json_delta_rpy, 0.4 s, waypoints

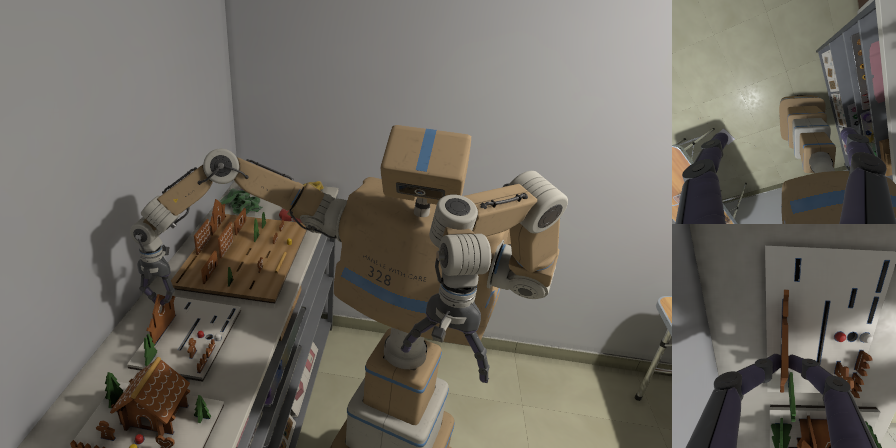R 304 -657 126, 3 2 -100, -29 96 1, 1, tips 0 -9 145, 0 9 146. L 399 187 400, 0 0 -100, 0 -100 0, 126, tips 0 75 146, 0 -74 147. Base. Camera 1103 314 1094, -76 -39 -51, -47 88 3

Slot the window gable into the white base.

{"right": {"position": {"x": 0.7, "y": 0.1, "z": -5.4}, "rotation": {"roll": -0.2, "pitch": 1.0, "yaw": 0.0}, "grip": 0.00, "thumb": {"thumb_x": 0.0, "thumb_y": 11.0, "thumb_z": -5.2}, "index": {"index_x": 0.0, "index_y": -16.6, "index_z": -8.0}}, "left": {"position": {"x": 0.0, "y": -0.2, "z": 0.0}}}
